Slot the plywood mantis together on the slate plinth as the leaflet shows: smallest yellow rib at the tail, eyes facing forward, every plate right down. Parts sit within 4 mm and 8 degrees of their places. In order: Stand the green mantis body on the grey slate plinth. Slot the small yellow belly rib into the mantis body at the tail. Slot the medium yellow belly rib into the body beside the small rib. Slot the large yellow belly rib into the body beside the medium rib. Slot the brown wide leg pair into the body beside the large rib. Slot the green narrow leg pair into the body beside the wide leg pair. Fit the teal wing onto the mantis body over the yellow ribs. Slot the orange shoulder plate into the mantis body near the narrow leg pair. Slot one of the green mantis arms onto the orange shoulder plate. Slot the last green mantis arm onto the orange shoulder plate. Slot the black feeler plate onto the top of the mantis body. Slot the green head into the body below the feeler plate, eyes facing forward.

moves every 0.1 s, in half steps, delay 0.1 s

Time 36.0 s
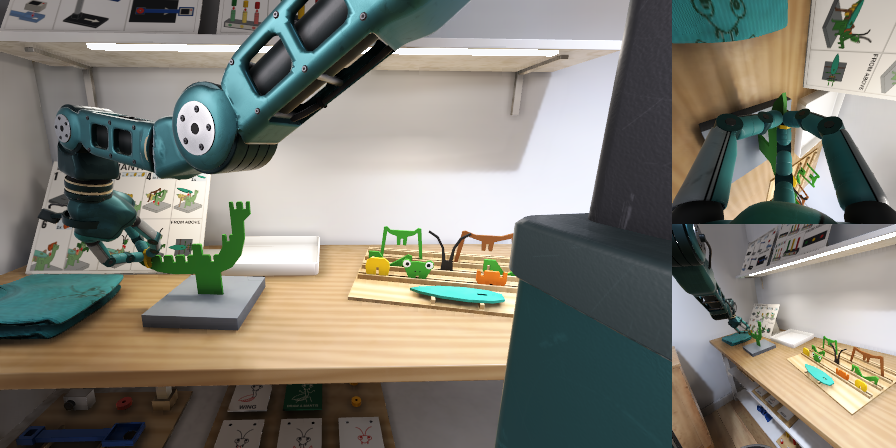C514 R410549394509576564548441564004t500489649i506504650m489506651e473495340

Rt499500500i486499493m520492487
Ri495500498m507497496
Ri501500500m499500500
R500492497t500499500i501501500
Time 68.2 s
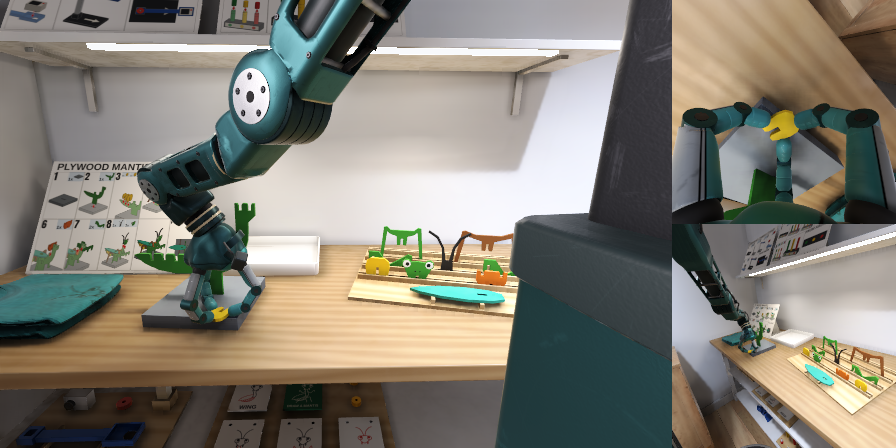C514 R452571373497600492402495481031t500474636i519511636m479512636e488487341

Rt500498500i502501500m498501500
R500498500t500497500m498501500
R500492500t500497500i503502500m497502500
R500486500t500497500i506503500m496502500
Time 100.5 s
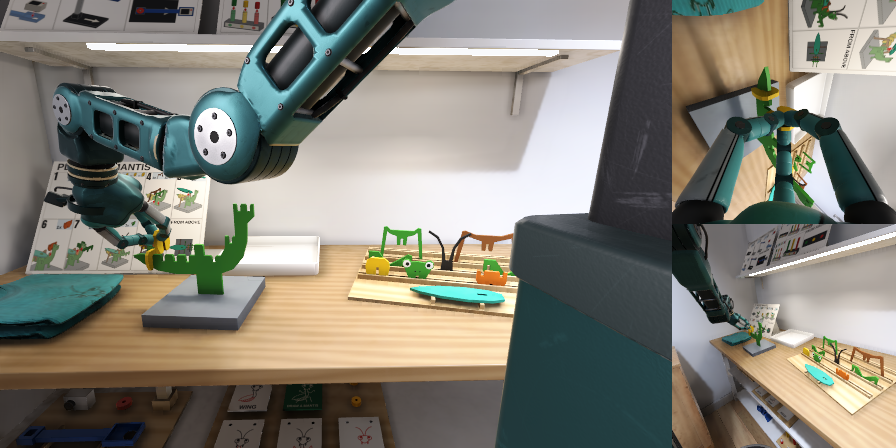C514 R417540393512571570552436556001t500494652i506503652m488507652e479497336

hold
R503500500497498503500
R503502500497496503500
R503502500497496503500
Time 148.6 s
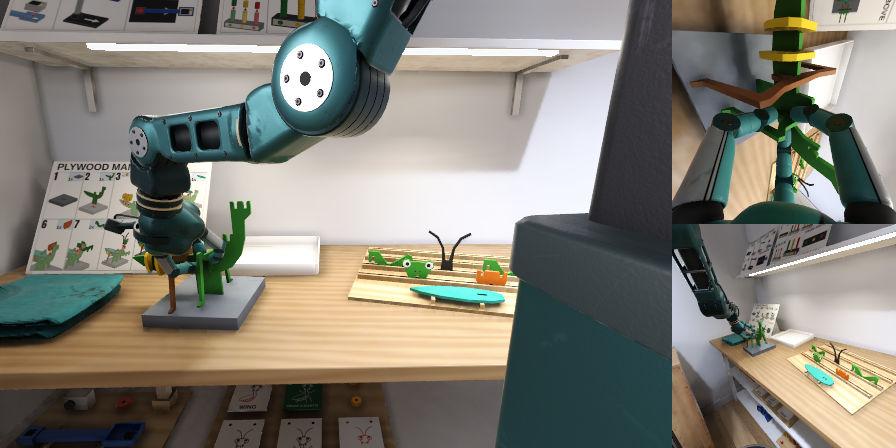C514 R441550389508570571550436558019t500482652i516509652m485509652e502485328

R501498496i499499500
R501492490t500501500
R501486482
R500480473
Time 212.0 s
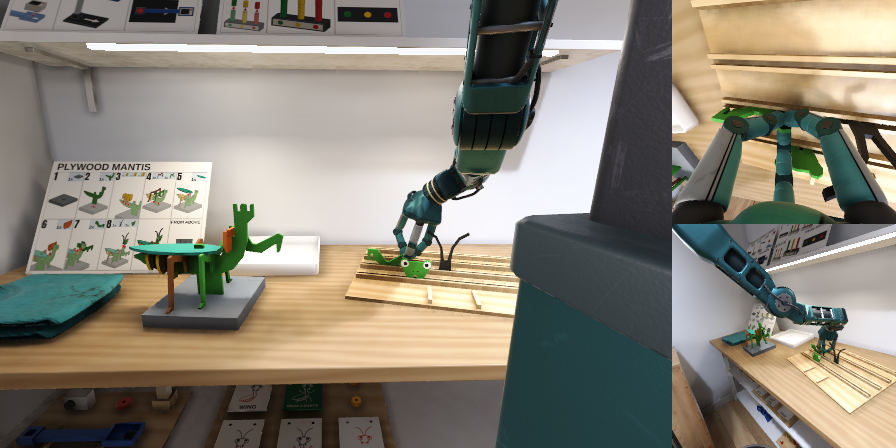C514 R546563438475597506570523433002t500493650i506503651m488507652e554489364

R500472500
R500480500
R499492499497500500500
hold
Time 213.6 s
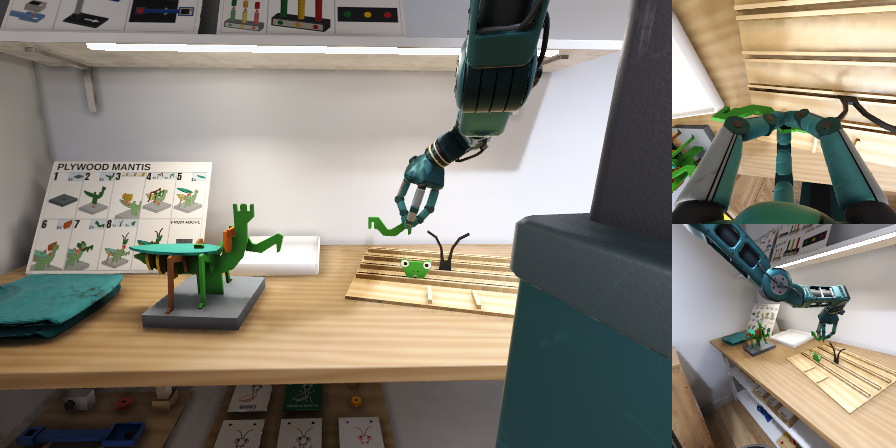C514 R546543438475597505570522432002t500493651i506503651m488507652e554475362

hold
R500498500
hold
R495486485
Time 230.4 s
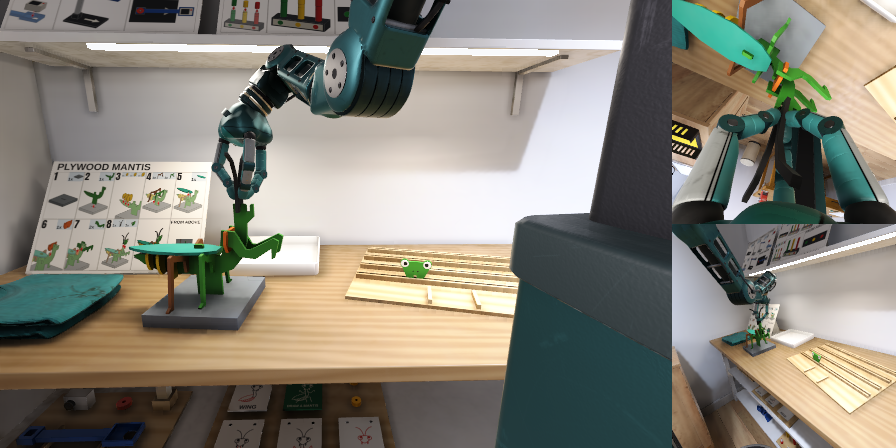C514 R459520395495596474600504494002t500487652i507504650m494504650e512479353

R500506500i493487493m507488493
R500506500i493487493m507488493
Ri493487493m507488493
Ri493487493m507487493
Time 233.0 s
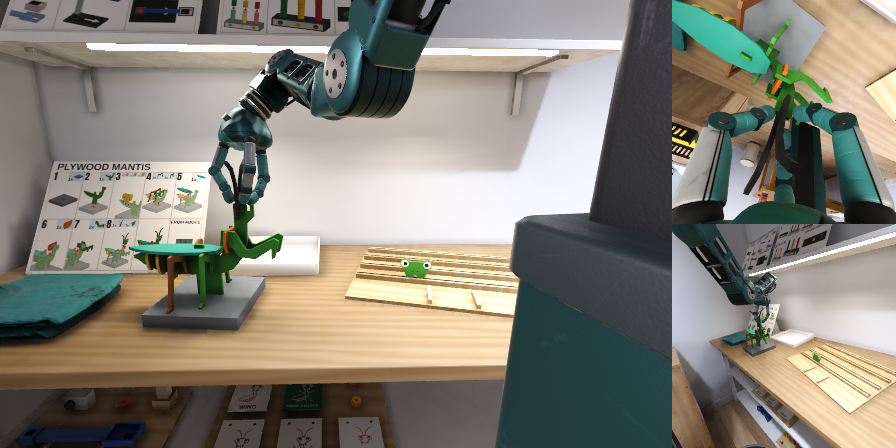C514 R459522395495596474600504494026t500479652i518511652m482511652e512479353

R501474499
R503464500
R507452501
R514444502497504500500
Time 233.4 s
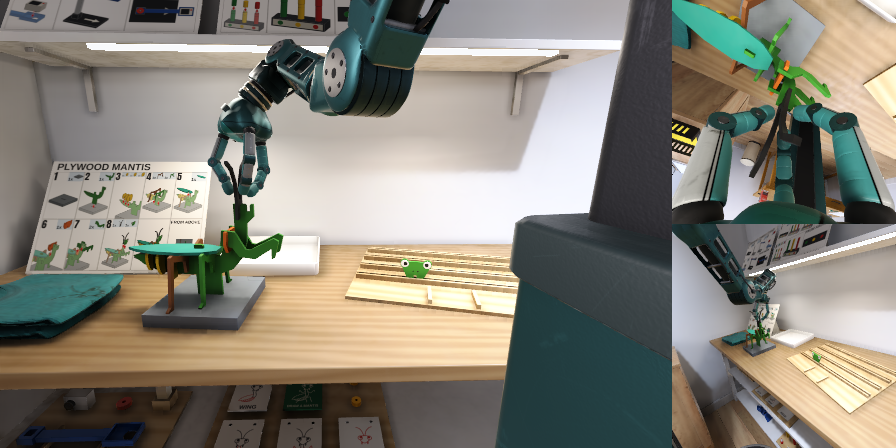C514 R459517395495596474600504494026t500479652i518511652m482511652e512478354

R533454503497512500500
R553468505496518502500
R578488504494526500500
R595504503493532502500
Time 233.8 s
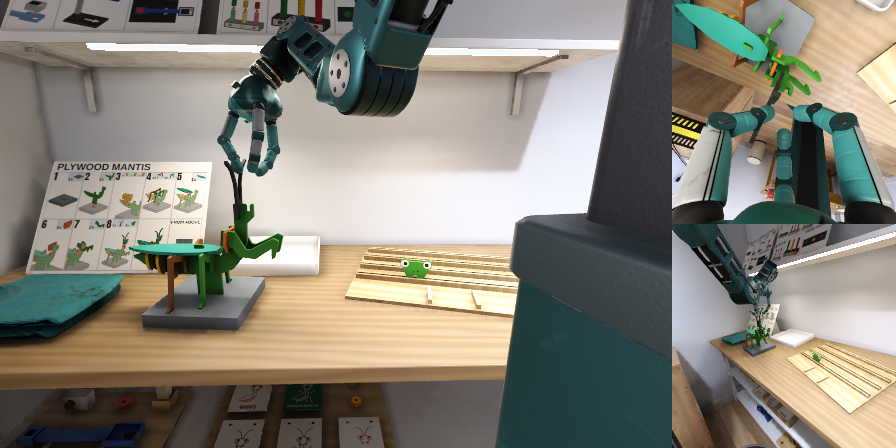C514 R465508396492596473599504487026t500479652i518511652m482511652e515479355

R603516497493538502500
R602520490493538502500
R596524485493538505500
R589524484493538505500
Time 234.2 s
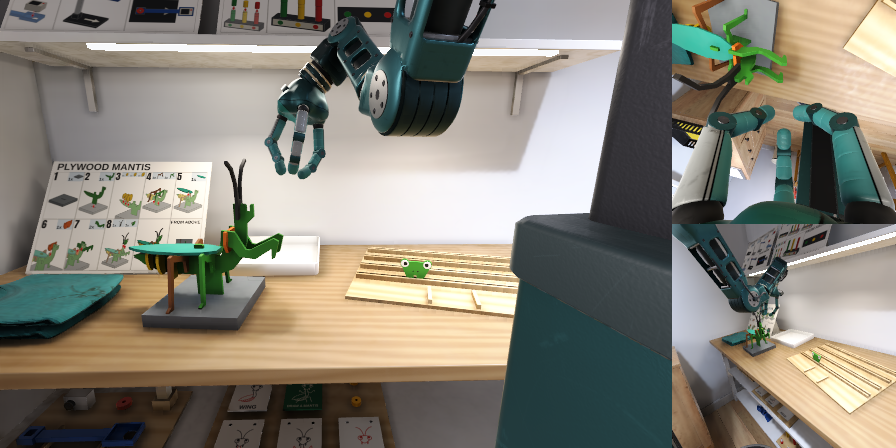C514 R485510395483595472592505462026t500479652i518511652m482511652e527486348

R581524483493538505500
R574524484494538503500
R567526489494538503500
R561526493493538505500
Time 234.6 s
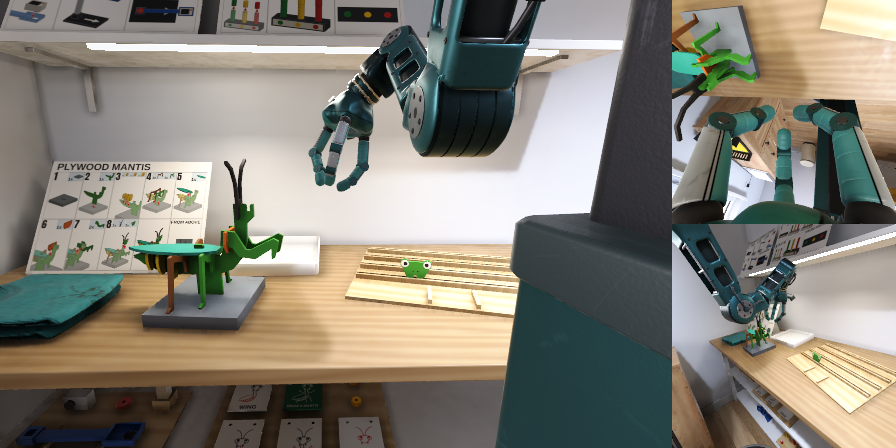C514 R502514392472592474578506438026t500479652i518511652m482511652e536491336

R557526501495538506500
R554528509495538506500
R552530521495538506500
R552534529495538506500
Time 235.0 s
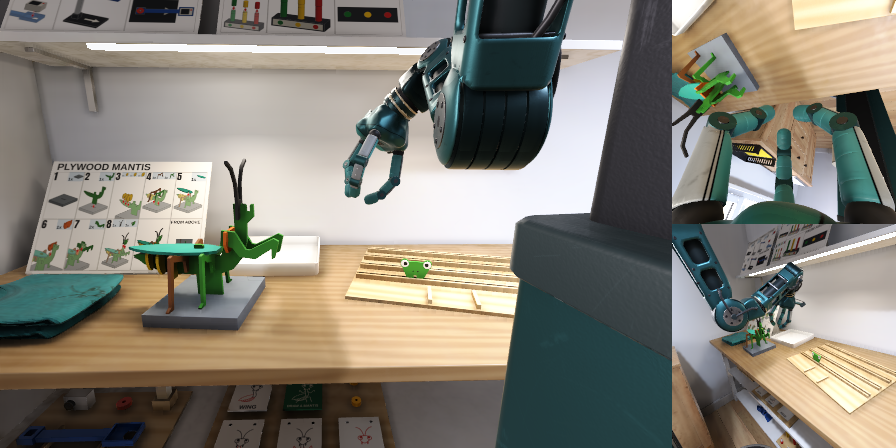C514 R514520392461590479558506419026t500479652i518511652m482511652e539493328

R552538537496538504500
R556542543496538504500
R557546547499538504500
R563550550497538503500
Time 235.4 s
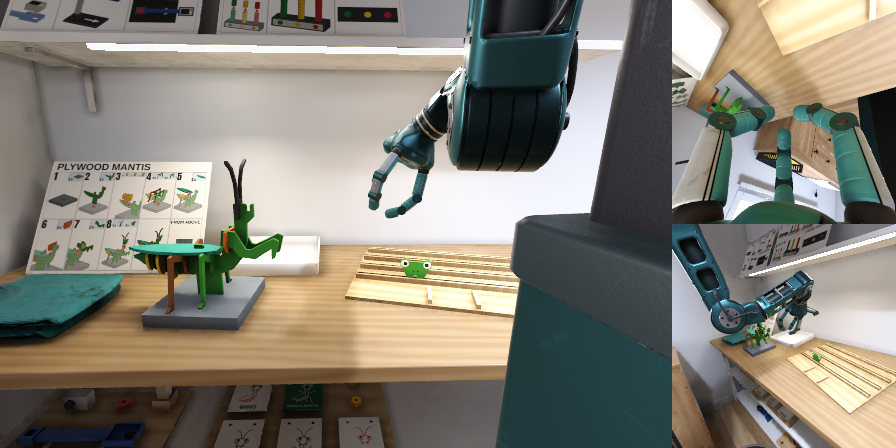C514 R525527399453587488534505406026t500479652i518511652m482511652e542493327

R566554550497540503500
R570558551497540500500
R574564547497538500500
R575568539497538497500
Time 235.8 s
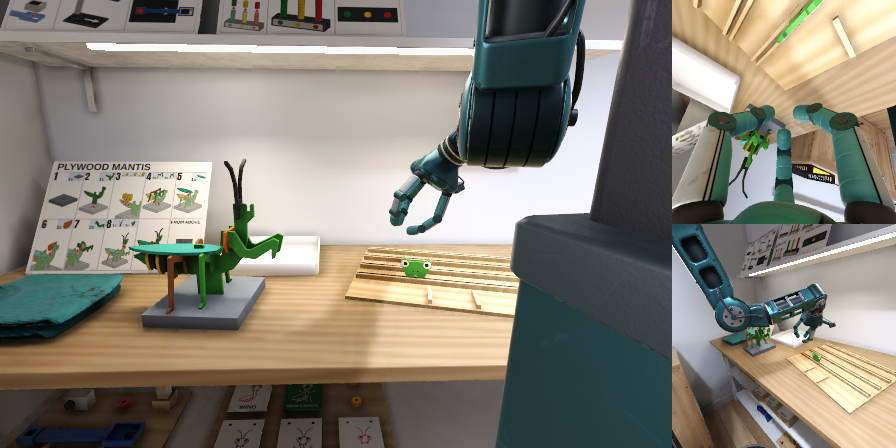C514 R538538410448586499506503400026t500479652i518511652m482511652e545492331

R568568530497534497500
R555564520498528496500
R536554511500520497500
R519542506500512497500
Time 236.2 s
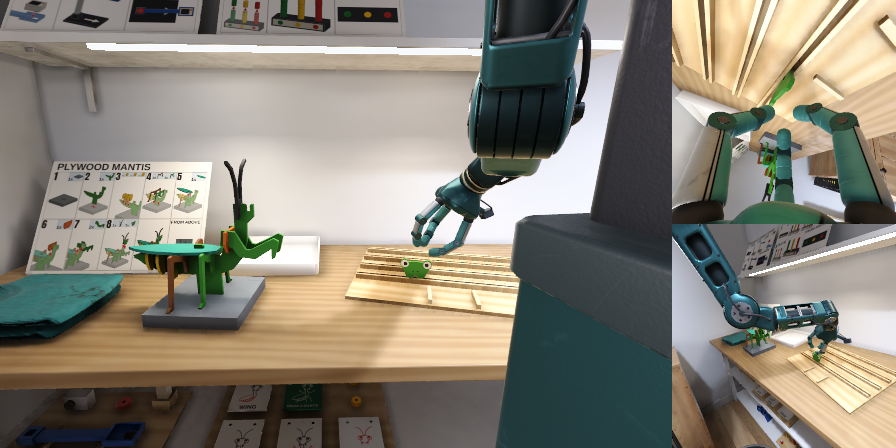C514 R552552416449586509483500401026t500479652i518511652m482511652e550490335

R506524503
hold
hold
hold
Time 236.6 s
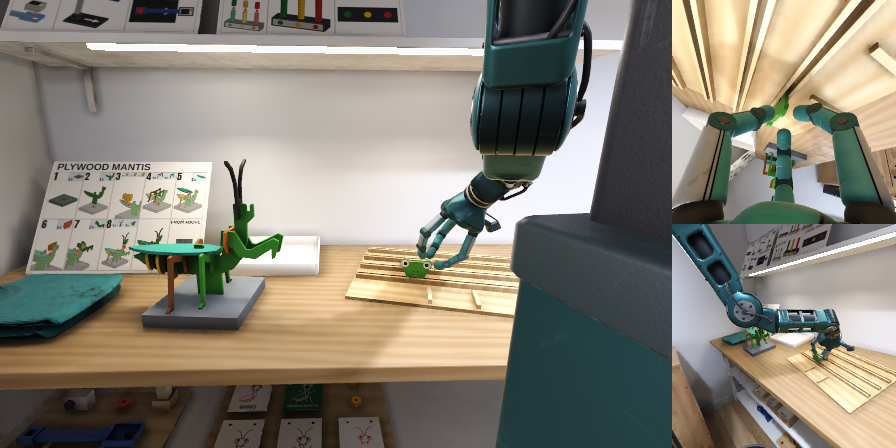C514 R555558417451586511478500403026t500479652i518511652m482511652e551490337

R496510499499500499500
R492520500
R490524502
R493522502
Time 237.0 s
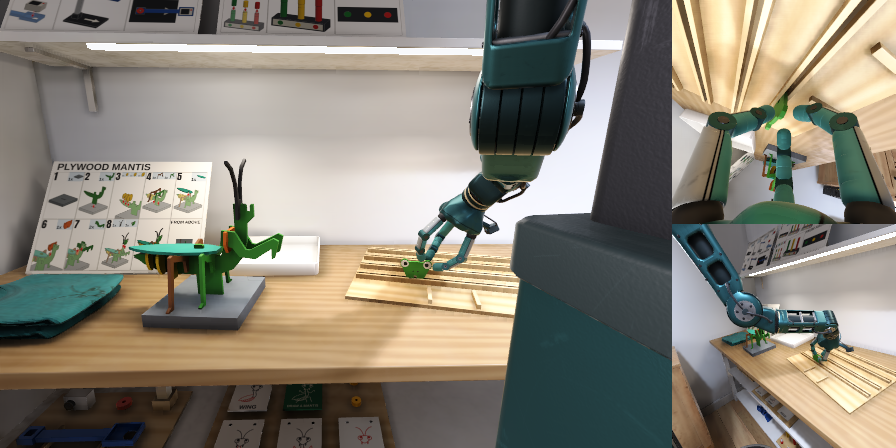C514 R554560417451587511478500403026t500479652i518511652m482511652e550490337

R496518502
R497512500
hold
R500502500
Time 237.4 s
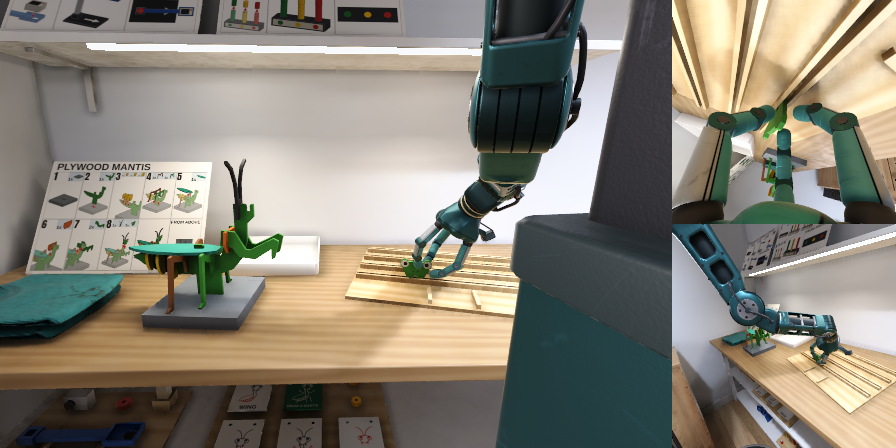C514 R553564417451587511478500403026t500479652i518511652m482511652e551489339

Rt500503500i498499500m502499500
Rt500505500i496498500m504498500
Rt500505500
Rt500505500i496498500m504498500
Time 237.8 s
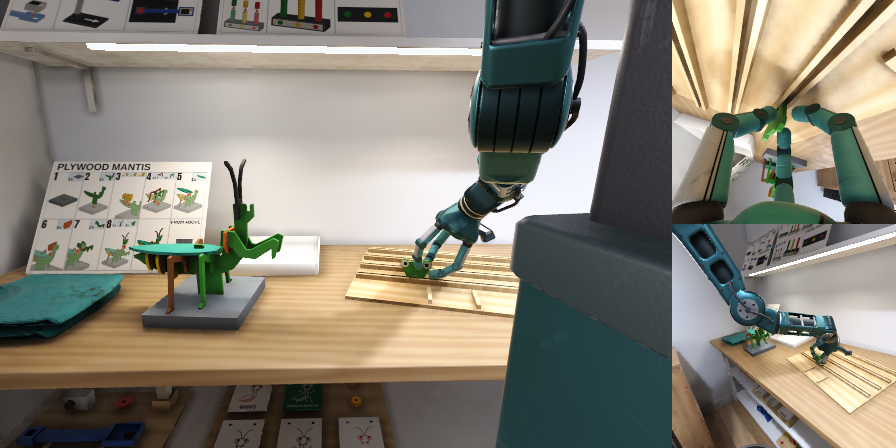C514 R553564417451587511478500403020t500482653i516509652m484509652e551489339

Rt500505500i496498500m504498500
Rt500505500i496498500m504498500
Rt500505500i496498500m504498500
Rt500500499i496498500m505497500
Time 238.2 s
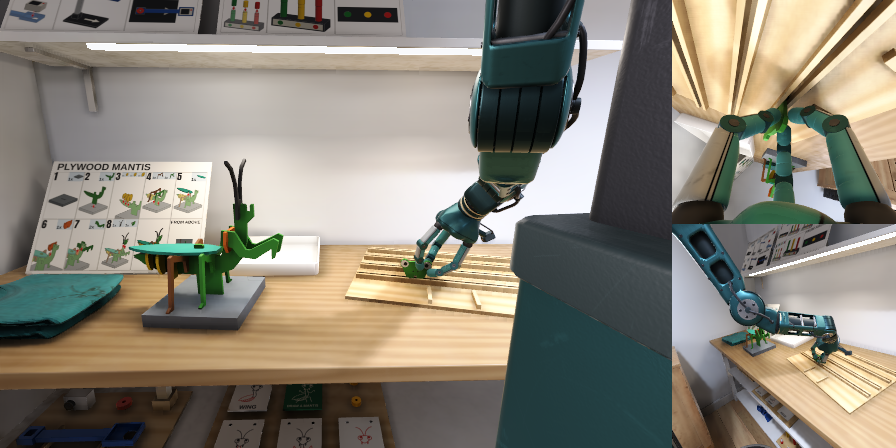C514 R553564417451587511478500403011t500487653i512507652m487507653e551489339

Ri500500499
Rt500506498i496498498m504498498
Rt500514494i489493493m510494493
Rt500519491i482489489m517490488
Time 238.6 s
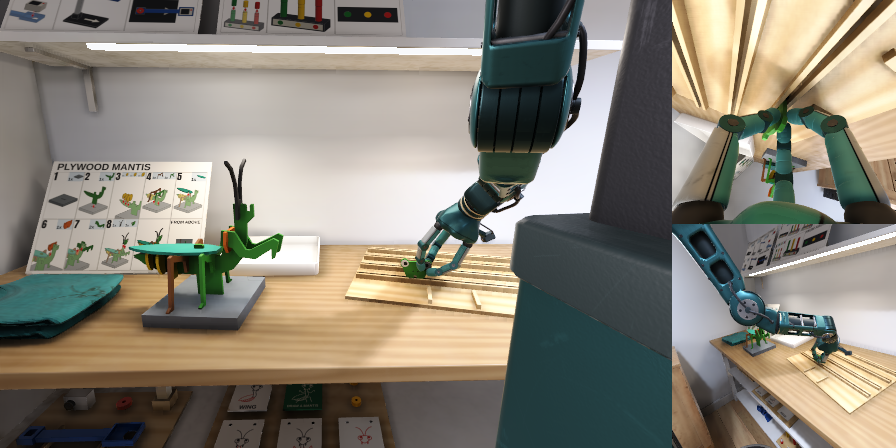C514 R553564417451587511478500403008t500487653i510506652m490506653e551489339

R500498500t500520489i481488487m519489487
R500492500i484490489m516490489
R499482499i486490490m514491490
R499472499i486490490m514491490
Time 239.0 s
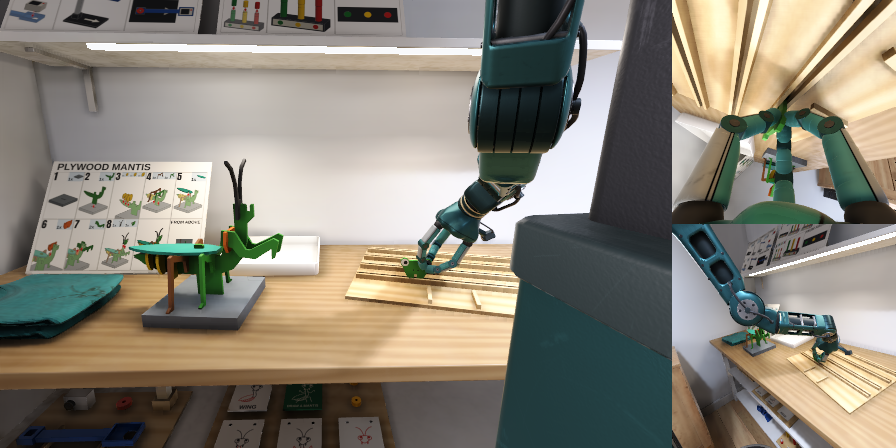C514 R553563418452587511478500403002t500487653i507504650m494504651e551489338

R499462499i486490490m513490490
R489458498499494501500i487490490m513490490
R476458497497486500500i487489490m513490490
R458464502496476502500i487489490m513490490
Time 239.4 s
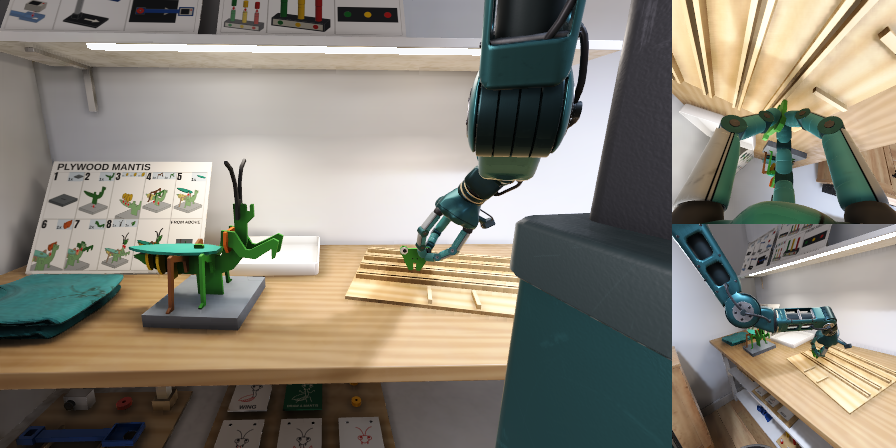C514 R551555417451587509480499402002t500487653i507504650m493504651e549490336

R444470508494468500500t500521488i487489490m512489490
R435476514493462502500i488488490m512489490
R433480514493460502500i488488490m512489490
R434480513494460503500i488488490m512489490
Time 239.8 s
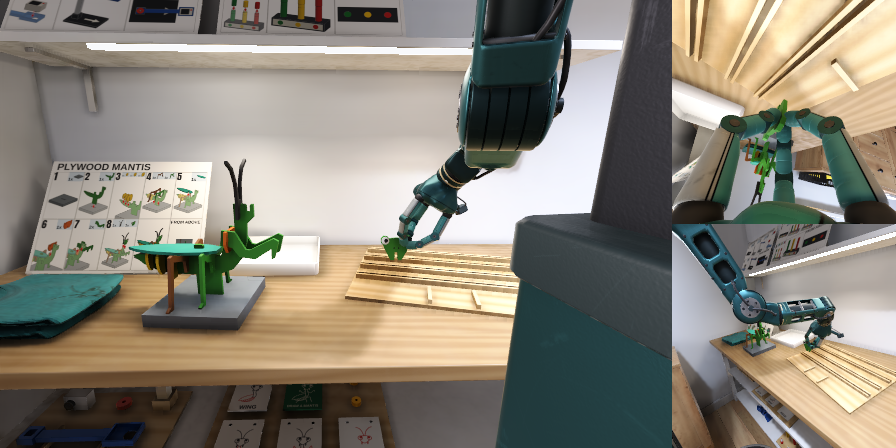C514 R540550418450587494503495400002t500487653i507504650m493504650e548489341

R434480510496460502500i488487491m511488491
R432478508497460503500i489487491m511488491
R431476507497460503500i489487491m511488491
R432474506497460503500t500522488i489487491m511488491
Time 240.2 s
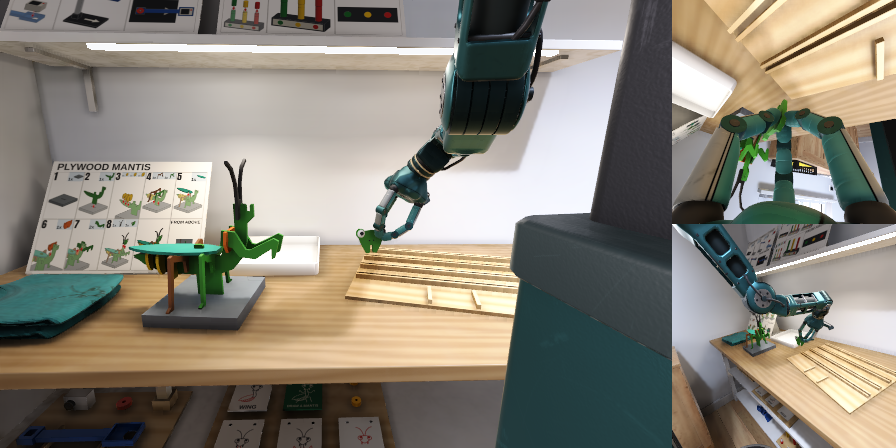C514 R526545420453586478532493405002t500487653i507504650m493504651e546484351

R432474503497460503500i489487491m510488491
R432472500497460506500i490487490m510488491
R432470497497460506500t500522487i490486491m510488491
R430466493497460506500i490486491m510488491
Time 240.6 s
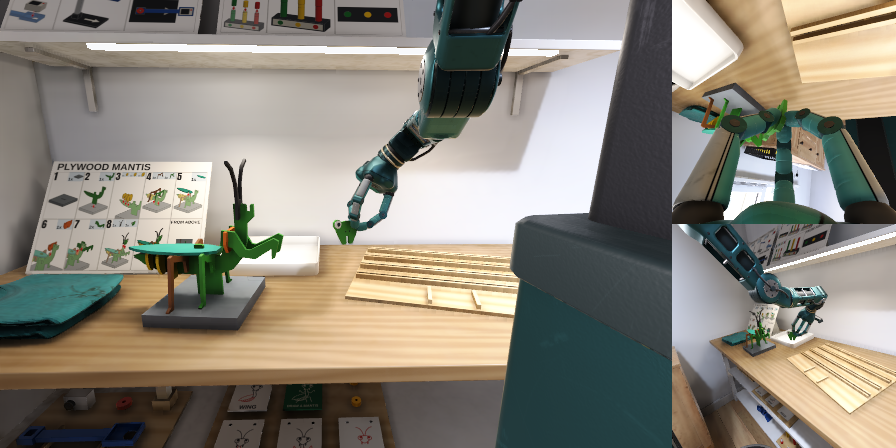C514 R512540420460584463558492419002t500487653i507504650m493504650e541478361

R432466489499460504500i490486491m509487492
R432464489497460506500i491486491m509487492
R431462486499460507500i491486491m509487492
R431460483499460507500i491486492m508487492
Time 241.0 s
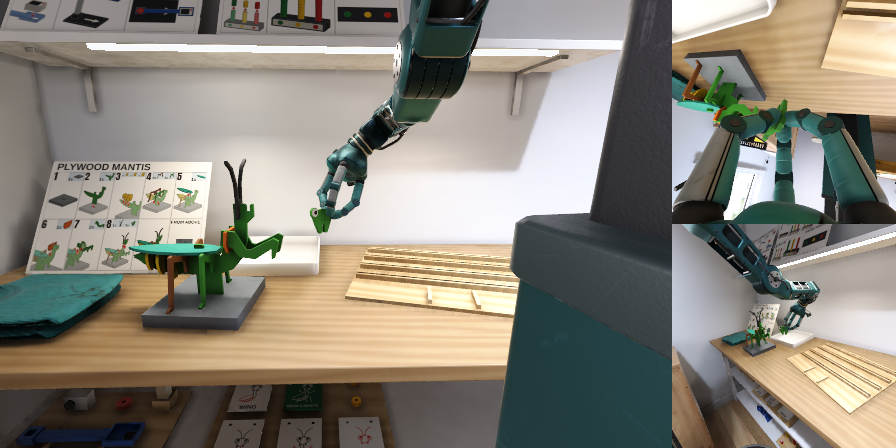C514 R498533418469582452579493439002t500487653i507504650m493504651e534471369

R431460477499460507500t500523487i491486492m508487492
R431456475498460509500i492486492m508487493
R429456470498462509500i492486492m508487493
R428456466498462509500i492486492m507487493
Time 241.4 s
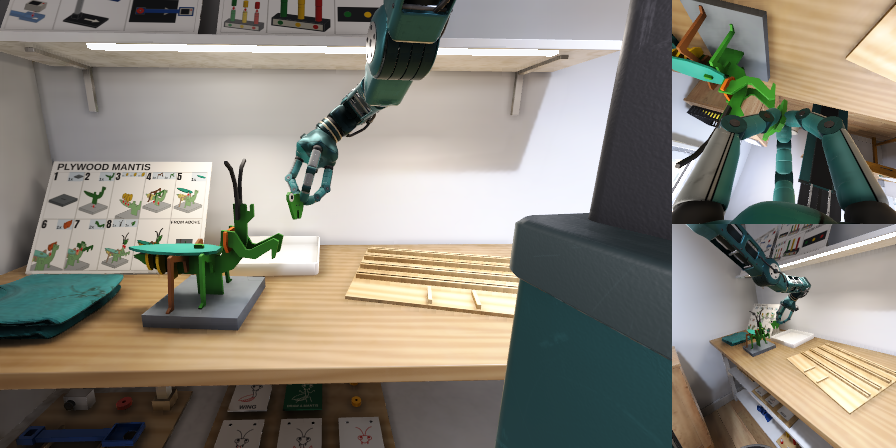C514 R484524413480580444593498464002t500487653i507504650m493504651e525464375

R431458463498464509500t500523486i492485492m507487492
R439464463498470509500i493485492m507487493
R449472467497478506500i493485492m507487493
R463482472499486504500t500520489i483490488m517490488
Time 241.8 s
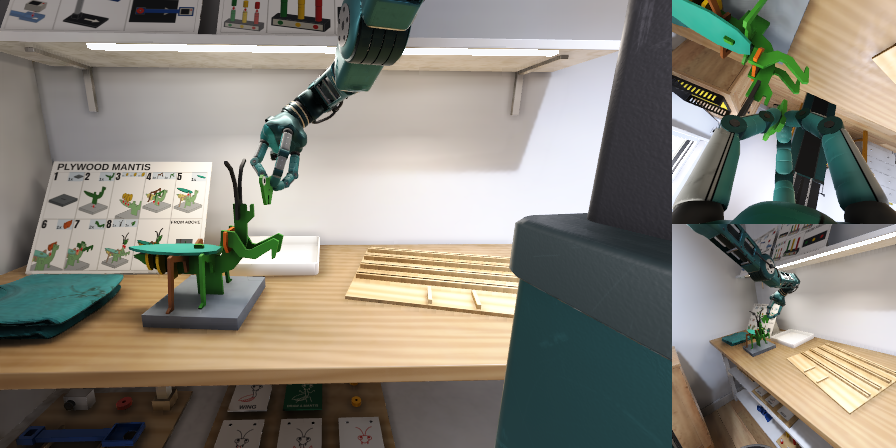C514 R471516405490579439599503487002t500487653i507504650m493504651e515458377

R474490478499492501500
R487498488
R496498496499500501500
R500500500
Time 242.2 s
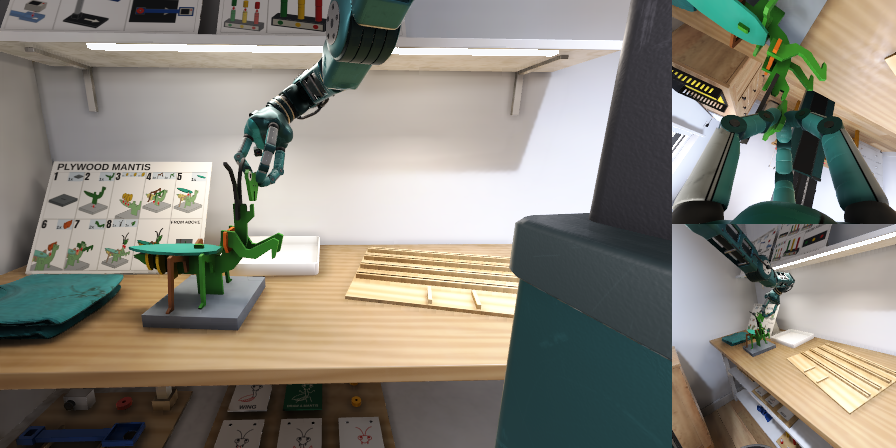C514 R466514402493578438600504492002t500487653i506504650m494504650e511458375

hold
hold
R499500501
R496500499503500500500
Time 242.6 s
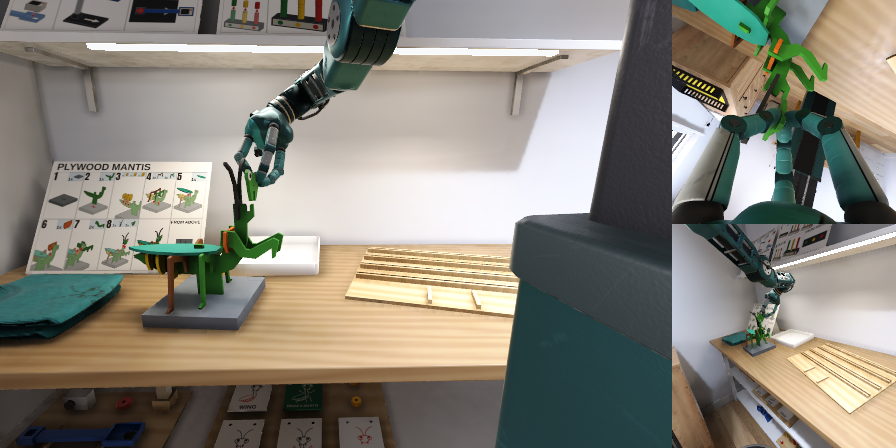C514 R466514402492578438600504492002t500487653i506504650m494504650e512459375

R493502499
R493502499503500500500
R493502499503500500500
R494502497506500500500
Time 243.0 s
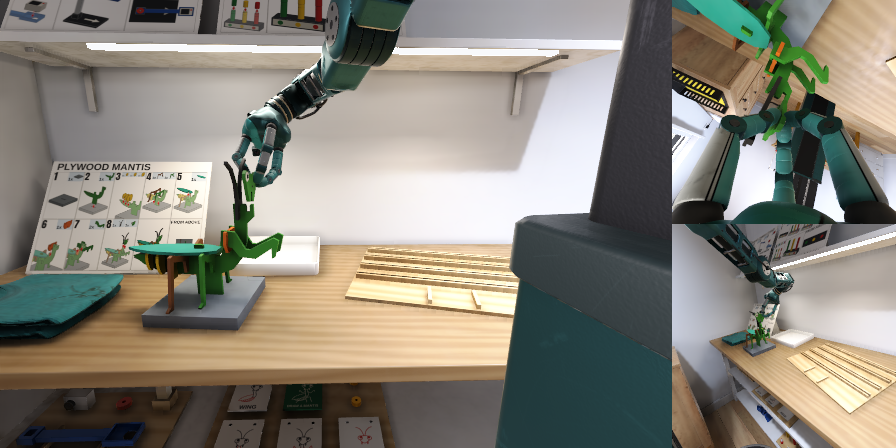C514 R465515402492579440600504492002t500487653i506504650m494504650e511459375

R496506496508500500500
R498510493514500499500
R500514492517500499500
R501514493514500499500
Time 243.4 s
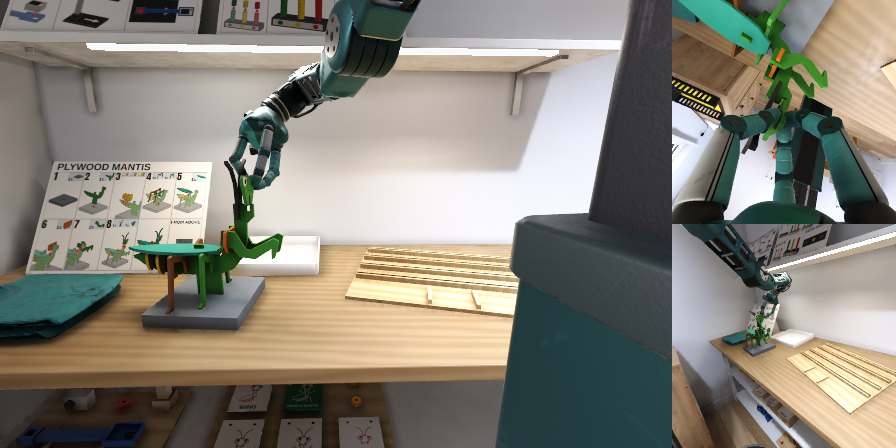C514 R464516401492584446600505493002t500487653i506504650m494504650e511464371

R500512497508500500500
R500510500
R500508500
R500508500
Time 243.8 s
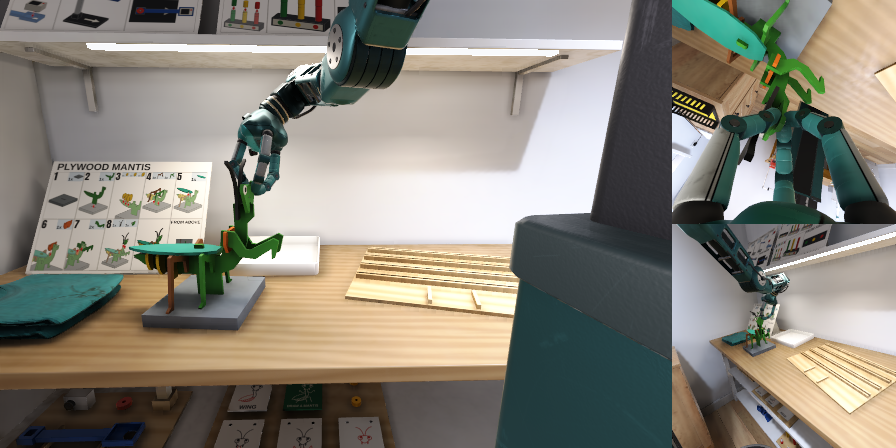C514 R464519400492587451600505493002t500487653i506504650m494504650e512468367

R500508500
R500508500
R500508500
R500508500
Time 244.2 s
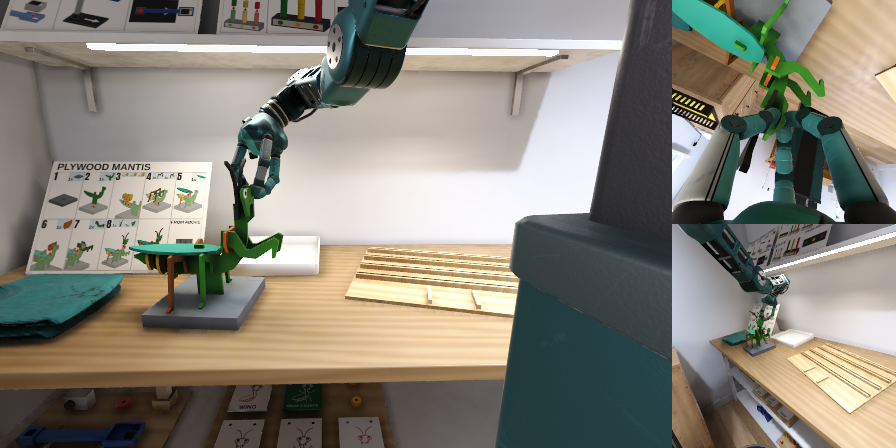C514 R464520400492587451600505493002t500487653i506504650m494504650e512468367

R500508500
R500508500
R499508499
R499508499
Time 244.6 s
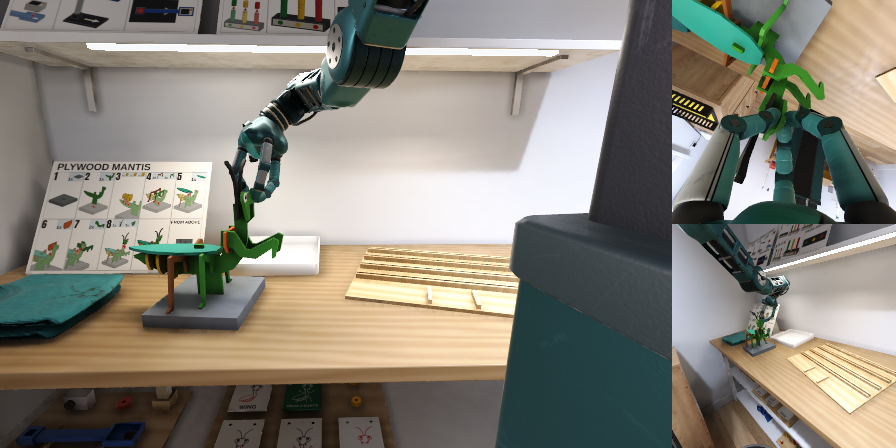C514 R464522400492587451600505493002t500487653i506504650m494504650e512468367

hold
hold
hold
Rt500511495i491495494m509495494
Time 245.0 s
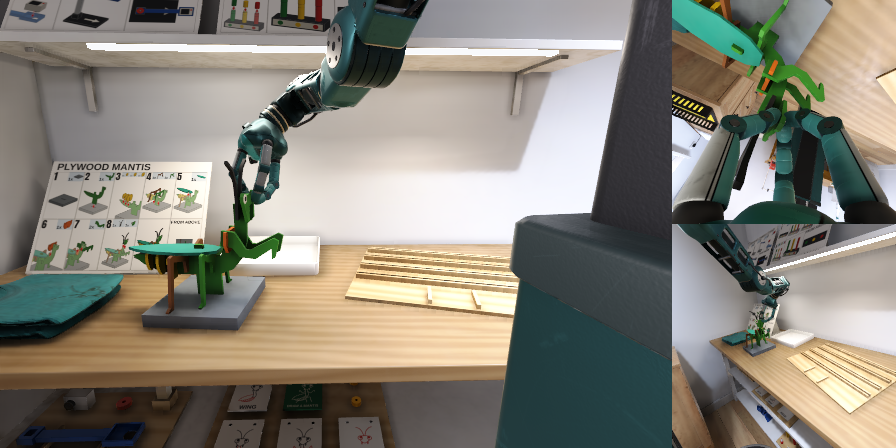C514 R464523400492587451600505493002t500487653i506504650m494504650e512468367

Rt500501500i499500500m501500500
Rt500499500i501500500m499500500
Rt500499499i501501500m499501500
Rt500499499i502501500m498501500
Rt500498499i503501500m498501500
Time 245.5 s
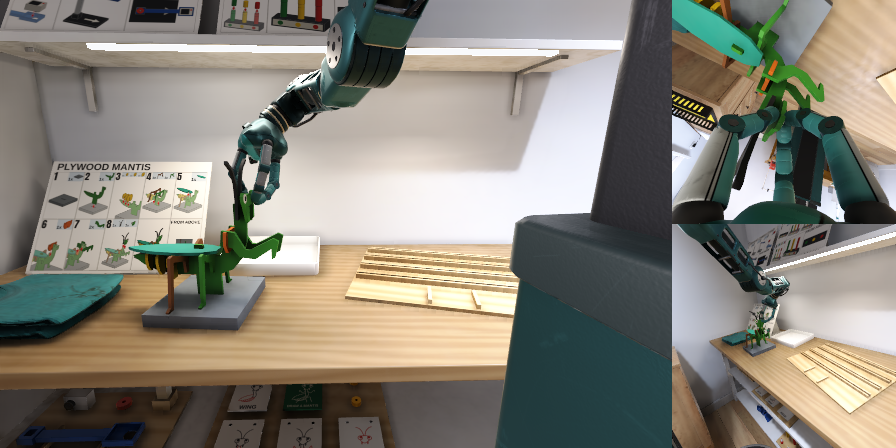C514 R464523400492587451600505493006t500484654i508504651m492504651e512468367

Rt500497500i504502500m496502500
Rt500497500
Rt500499500
Rt500501499i502501501m497502501
